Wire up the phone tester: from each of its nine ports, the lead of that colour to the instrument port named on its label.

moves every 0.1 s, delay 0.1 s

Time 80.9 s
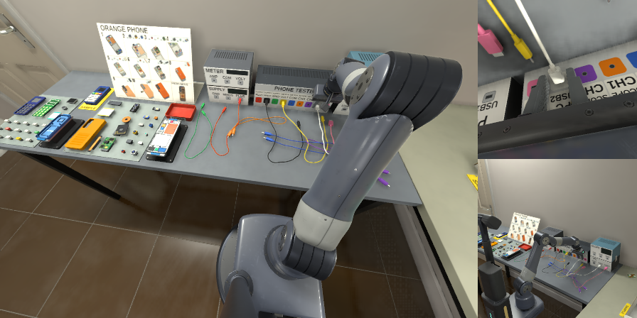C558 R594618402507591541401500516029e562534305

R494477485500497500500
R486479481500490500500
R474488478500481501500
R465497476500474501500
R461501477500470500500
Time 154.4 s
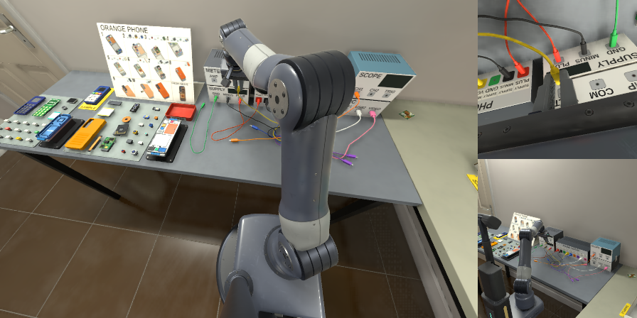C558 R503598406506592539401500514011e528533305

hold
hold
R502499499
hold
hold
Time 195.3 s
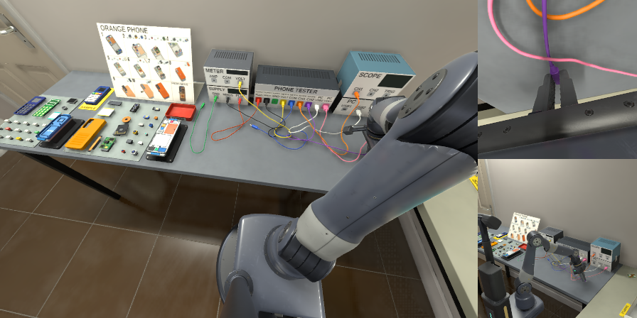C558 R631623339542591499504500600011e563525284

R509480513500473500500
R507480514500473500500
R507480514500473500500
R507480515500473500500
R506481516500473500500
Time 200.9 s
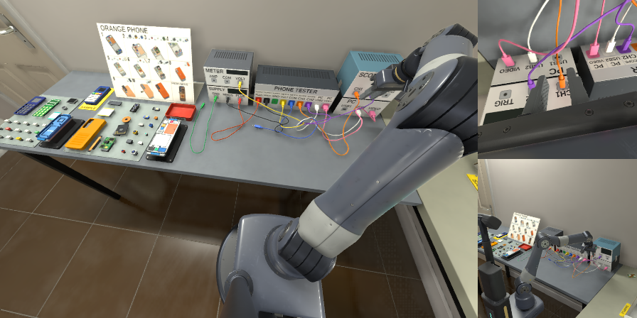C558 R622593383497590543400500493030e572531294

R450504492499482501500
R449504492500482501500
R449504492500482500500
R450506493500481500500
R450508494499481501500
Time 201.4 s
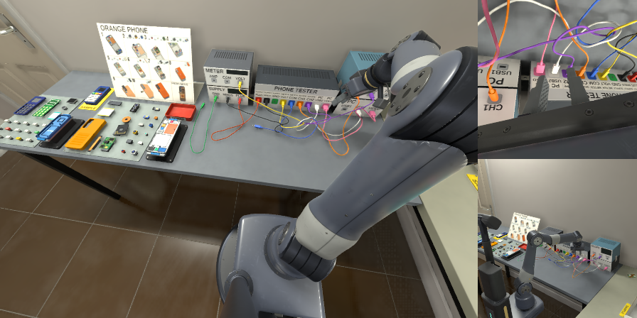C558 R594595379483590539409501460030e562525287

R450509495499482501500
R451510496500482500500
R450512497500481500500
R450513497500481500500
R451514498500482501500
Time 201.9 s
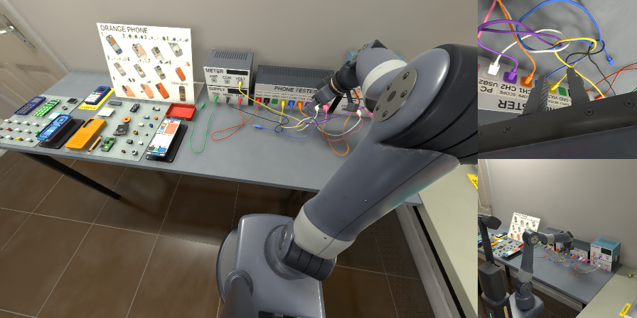C558 R567602377471591531428501430030e555523285

R452514499500482501500
R451516499499482500500
R452515499500482500500
R455514499500483500500
R460512499500485501500
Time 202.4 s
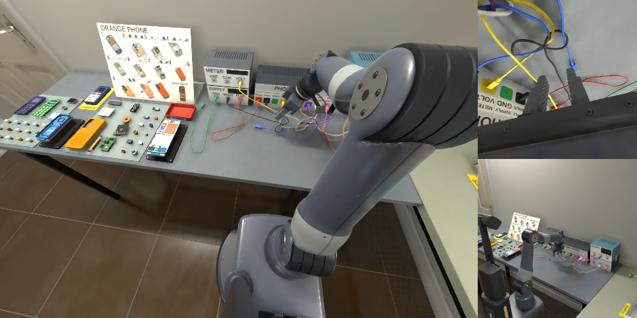C558 R541610377463591519456500410030e550524289

R471509499500489501500
R483505499500493500500
R492502499
hold
hold
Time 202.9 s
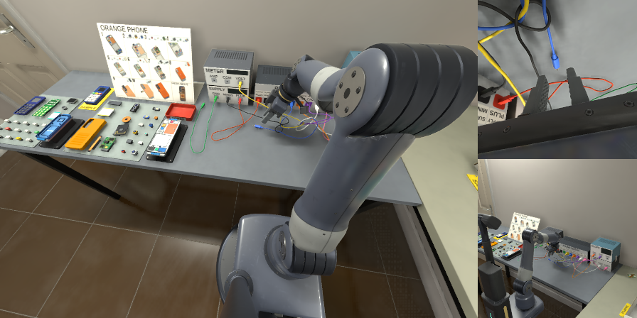C558 R529614377460591513469500405030e547526293

hold
R499503500500502500494
R496508501500504500500
R492515502500507500500
R490519503501508500500
R491519503501507501500
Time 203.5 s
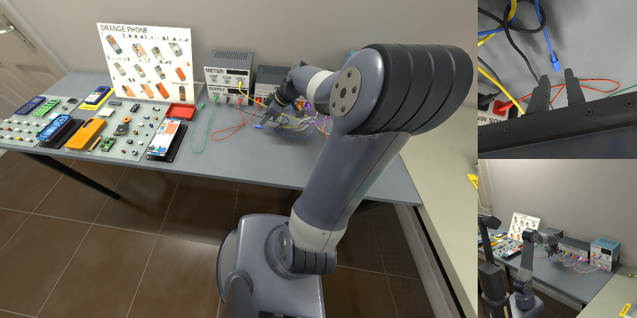C558 R527619378461591516462500408024e546526294

R494517503500504501500
R496515502500502500500
R497512501
R498508500
R499504500
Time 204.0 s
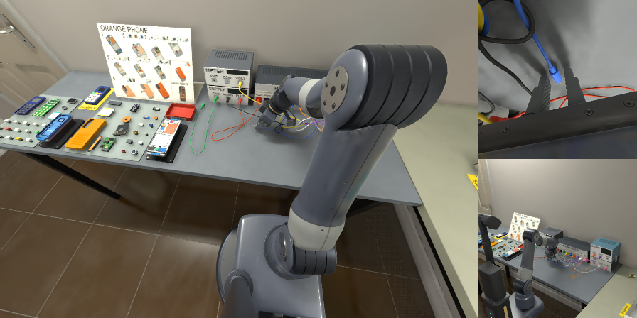C558 R524627379462591518457500410024e545528298

hold
hold
R500499499500500500477
hold
hold
hold
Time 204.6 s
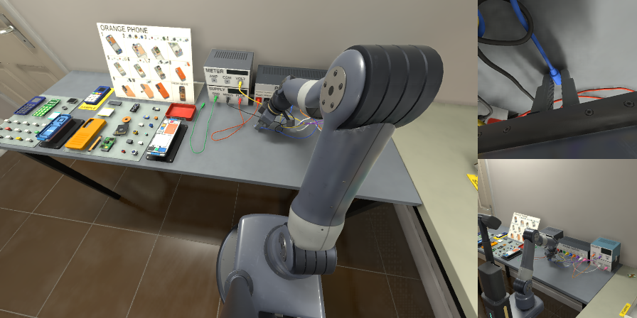C558 R523628379462591518457500410013e545528298

hold
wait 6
R497494500500498500500
R493487500500495500500
R488479501500494500500
R484476502500495500500
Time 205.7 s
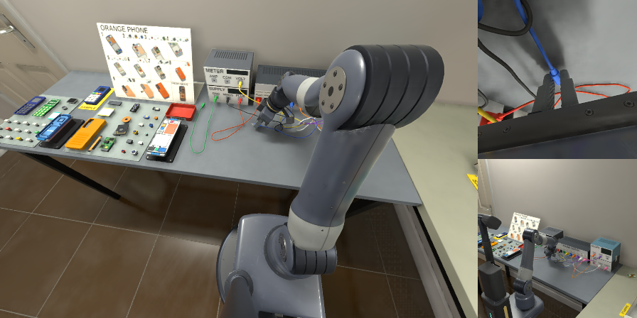C558 R521624379461591516461500408012e544528298

R481478504500499500500
R481483505500504501500
R483488505500508501500
R485491505501510500500
R486493505501510500500
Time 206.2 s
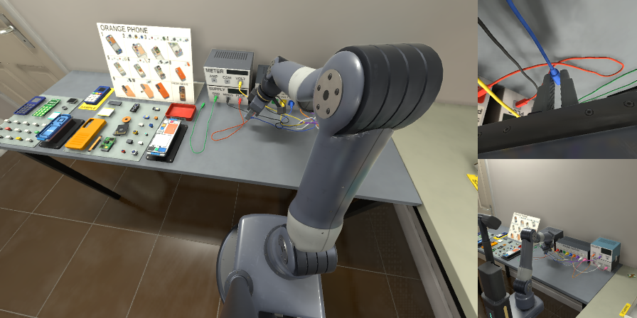C558 R511615382462591518456500410012e541527295

R486494505500509500500
R486493505500509500500
R486493505500510500500
R486492505500510501500
R486493505500509501500
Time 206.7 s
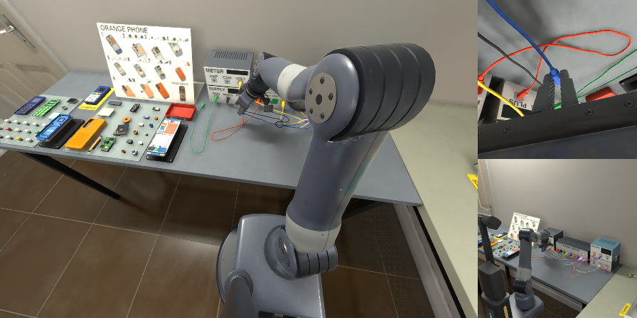C558 R503611385466591525441500420012e538526294

R486493505501509500500
R485493505501510500500
R486493505500510500500
R486493505500509500500
R486493505500509500500
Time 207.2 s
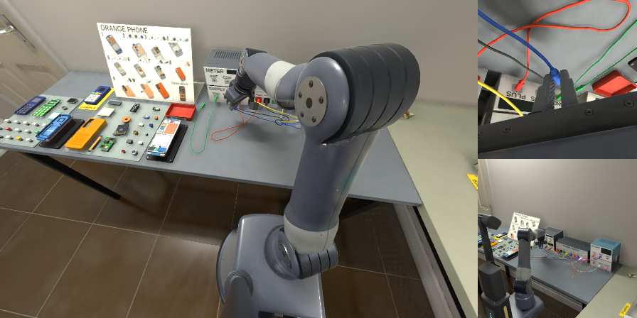C558 R496608388471591531427500432012e535527294

R487493505500509500500
R489494503500508500500
R491495502501506501500
R495497501501503501500
R500498500500501500500
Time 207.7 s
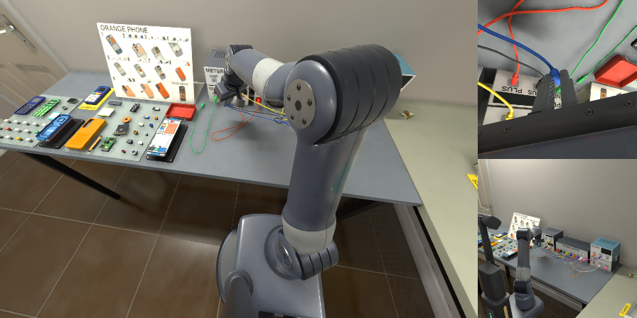C558 R489605390475590535418500442012e532527294

hold
hold
R500499501500502500500
R500498502501505501500
R499496504501510501500
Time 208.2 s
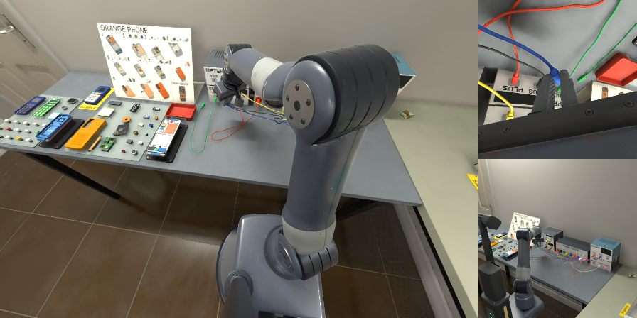C558 R489605391476590535417500444012e531527295

R499495505502514501500
R498494507503516501500
R498494507503517501500
R498494508502518501500
R498494508503518501500
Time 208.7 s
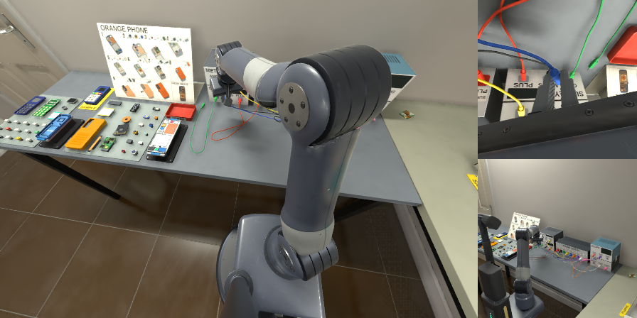C558 R488602395486589544405500469012e529528294

R499494508503518501500
R498493507503518500500
R498493509503518500500
R499495511503517500500
R502497518502513500500
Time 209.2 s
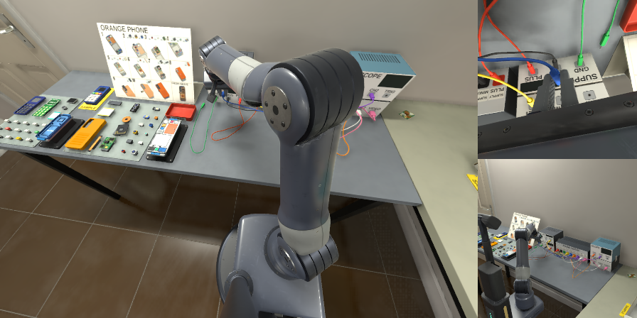C558 R487599400502586551400500503012e525530297

R503499524501508500500
R503501523501504500500
R503501517
R502499509
hold
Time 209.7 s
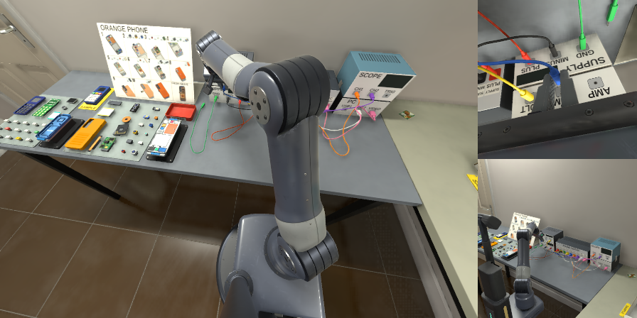C558 R488600410508585552401501513012e521535305

R501499499500501501500
hold
R501499499
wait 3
R500498499
hold
hold
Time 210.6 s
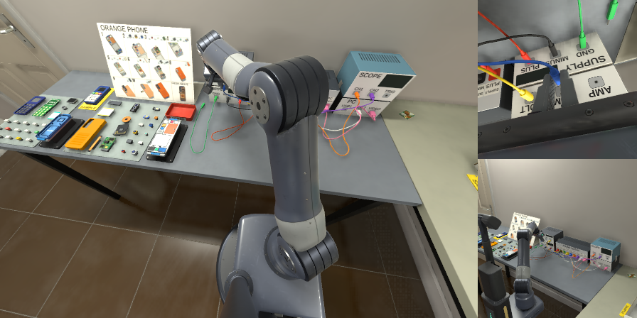C558 R488599410507585551401500514012e521536306

R501499499
hold
R502499501501500500500
R503499505503500500500
R504499508503500500500
R504499508503500499500
R503499507
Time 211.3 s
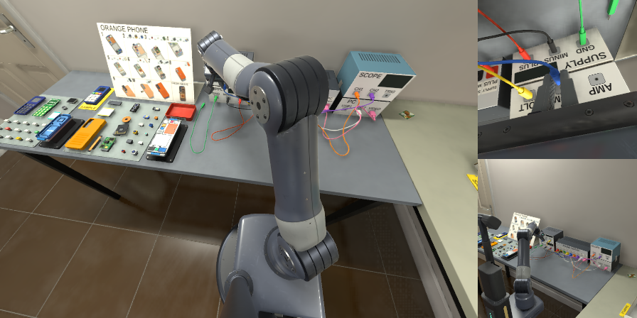C558 R489599412507584554401500514012e521536306

R502499507
R502499508
R502499509
R502499510502500501500
R502499512503500500500
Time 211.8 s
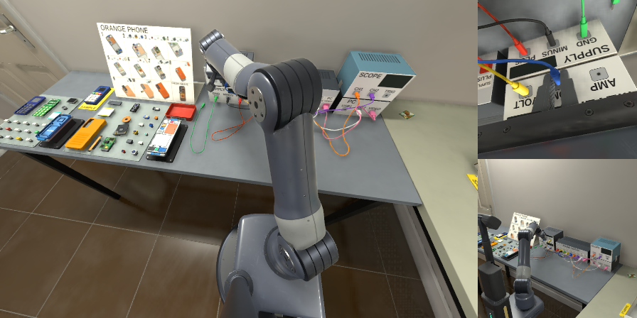C558 R490599417508583555401501514012e521538310

R502499514504500500500
R502498514504500500500
R502498515506499500500
R502498515508499500500
R502499514
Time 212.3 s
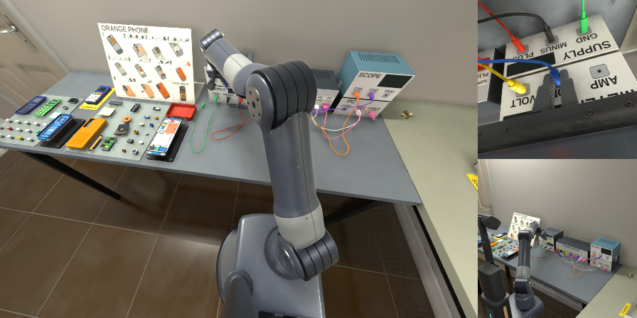C558 R490599420509583555401501514012e520540312

R502499511
R501499509503500501500
R501499506501500501500
R501499503500499501500
R501499501499500501500
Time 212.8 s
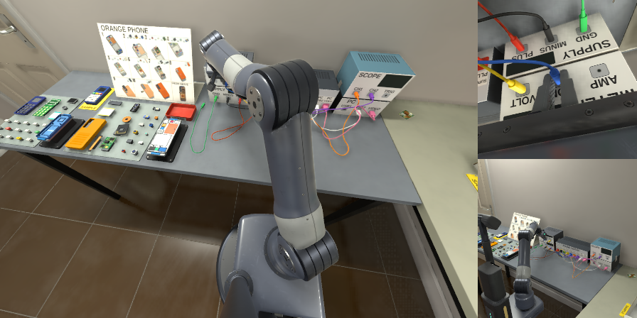C558 R490599419509582557401501514011e520539311

R501499500499500501500
hold
hold
R501499500500500500514
hold
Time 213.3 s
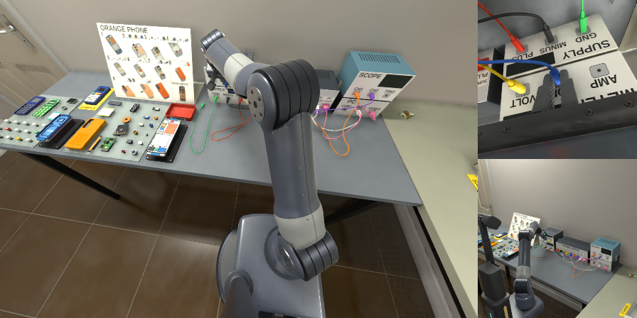C558 R490599418508583555401500514011e521539310

hold
R501499499
R501498498
R500495494
R499490487
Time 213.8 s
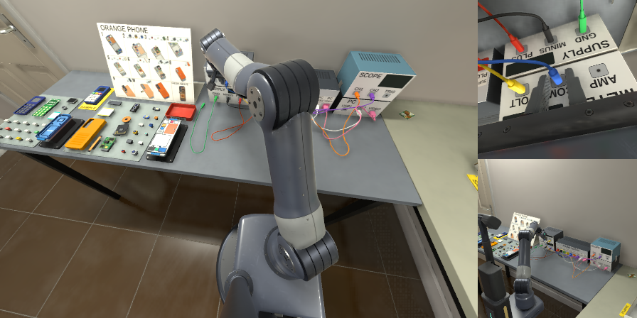C558 R490599418508583555401500514025e521539310

R497485479
R492484472499500500504
R482490467498502500500
R472499466496503501500
R463509471495504501500
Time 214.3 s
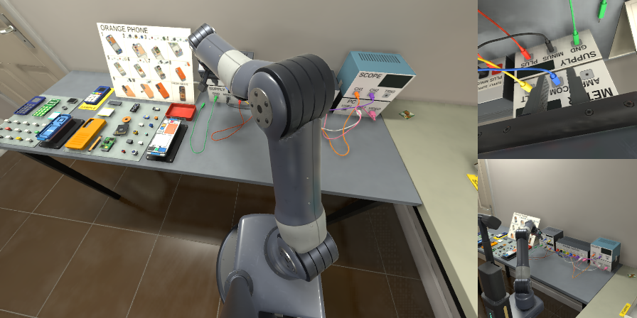C558 R483594405509584554401500516029e521534302

R460517480495505501500
R462525498495505501500
R467529516495504501500
R474531527495504501500
R478528528496503501500
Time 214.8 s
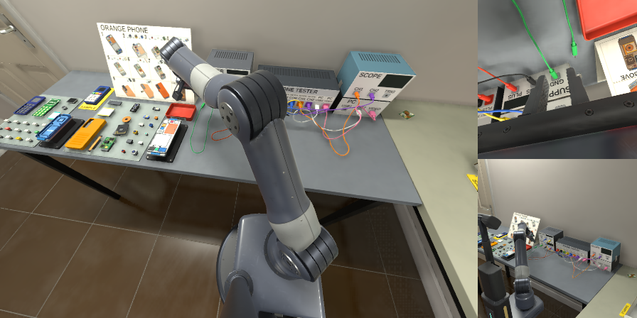C558 R464605403511589544403501524029e509542308

R485520521498502501500
R492511512499501501500
R497504506
hold
hold
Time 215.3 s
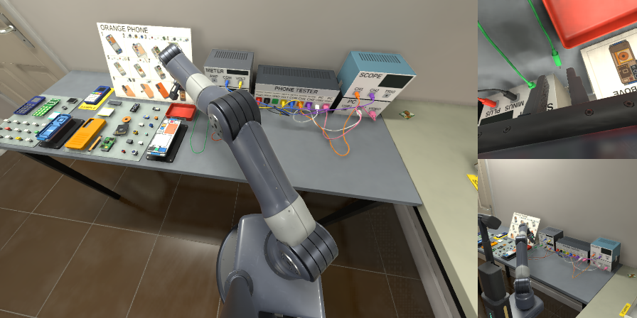C558 R458614412512591541404501527029e500559320

hold
R501506501500500501494
R502513504
R503520506
R502522507
R502521506
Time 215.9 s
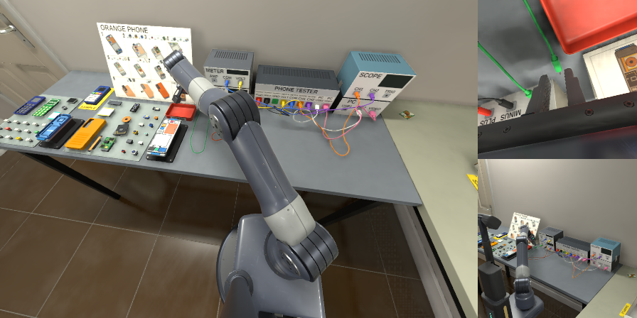C558 R458620414511591540404500527023e500560321

R502518505
R502510502
R501505501
hold
hold
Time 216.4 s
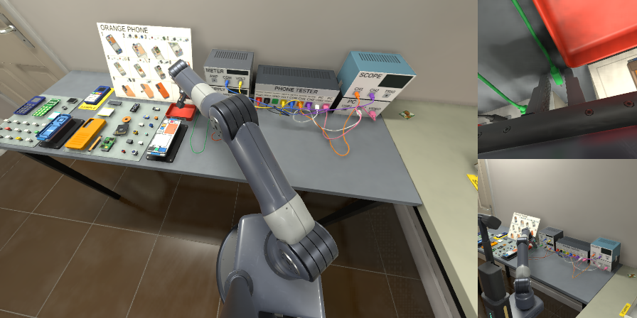C558 R459627416511591541404500527023e500564323

hold
R501499499500500500477
R501499499
hold
hold
hold
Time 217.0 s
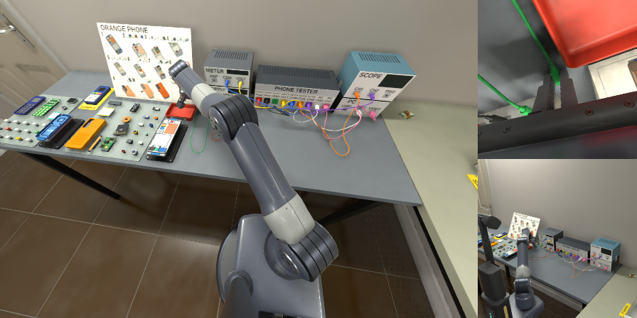C558 R459628416511591540404500527011e500564324

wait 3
R500493496
R500486492
R499476485
R500470479
R508468473
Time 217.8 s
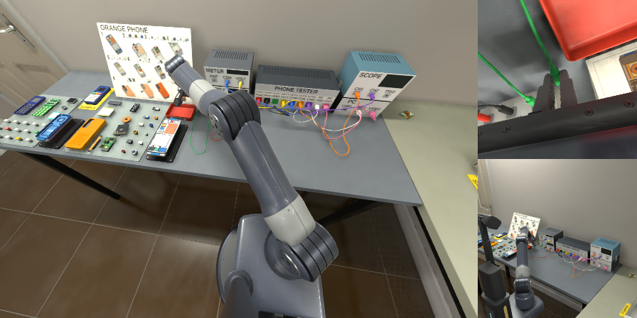C558 R458620412511591541404500527011e501560321

R517471468500499500500
R526477465
R532483465500499500500
R537487468500498500500
R541488470
